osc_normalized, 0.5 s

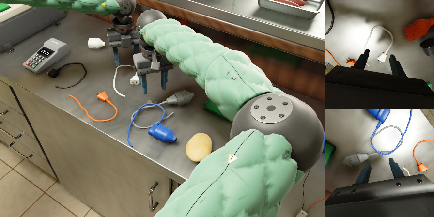R 879 53 81, -6 -5 -100, -78 62 2, 52. L 951 221 71, -7 -4 -100, 73 -68 -2, 58. Camera 321 -343 698, 58 38 -72, 55 -84 0

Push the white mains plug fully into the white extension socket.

[0.157, 0.334, -0.015, -0.018, 0.007, -0.247, 0.05, 0.115, 0.396, 0.031, 0.030, -0.006, 0.554, -0.05]
